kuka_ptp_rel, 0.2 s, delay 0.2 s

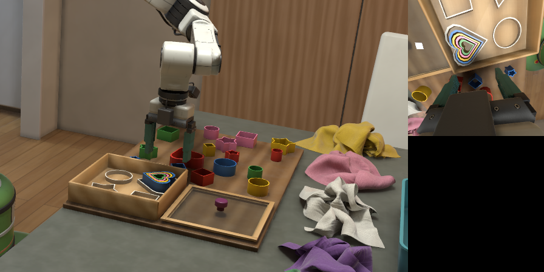R joints -42 61 102 98 -59 -83 25, 724 -113 89, 0 0 -100, -100 -7 0, 86. Torso joints 504. Base. Camera 1384 -1466 643, -37 87 -32, 90 42 11

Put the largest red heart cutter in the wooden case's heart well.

PTP_REL {A1 -6.90, A2 -2.39, A3 -0.55, A4 2.28, A5 2.33, A6 -2.80, A7 -15.18}
